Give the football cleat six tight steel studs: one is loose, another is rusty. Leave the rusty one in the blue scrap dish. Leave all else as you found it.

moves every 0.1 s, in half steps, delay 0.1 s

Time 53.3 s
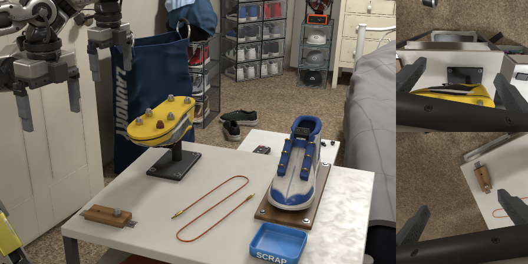C524 R426594478500600500556500583110e362552448 L442597564500600500555500583110e402557623

hold
B501500503
B502500511
B504500522
L500500502 B506500533
R502500502 B508500542
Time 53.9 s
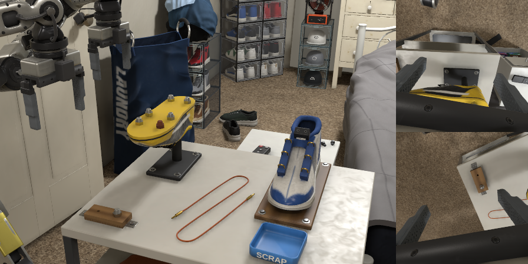C524 R429594482500600500552500586110e365552449 L441597569500600500552500586110e400557624

B510501551
L500500502 B512501560
B513501567
B514501571
B514501575
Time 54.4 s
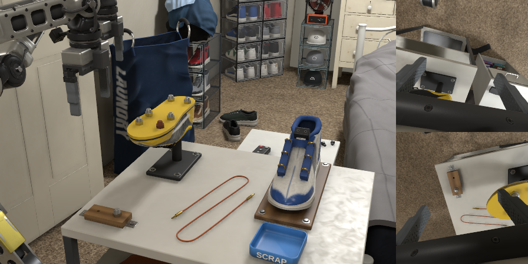C524 R442594502500600500532500595110e386552455 L435597590500600500532500595110e383558634

B515501578
R500500502 B515501579
B515501578
B515501576
B514501572
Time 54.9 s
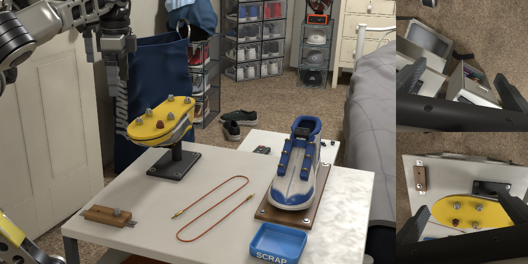C524 R452594533500600500503500600110e412552471 L420597614500600500503500600110e358558642

B513501567
B511500560
B510500552
R500500498 B508500543
R500500498 B507501533
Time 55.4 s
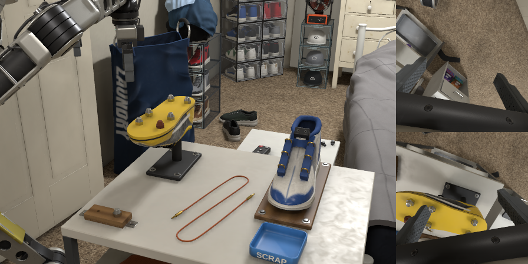C524 R454594558500600500480500598110e429552490 L404597630500600500480500598110e336558642

B504500523
L502500498 B502500512
R501498496
hold
hold
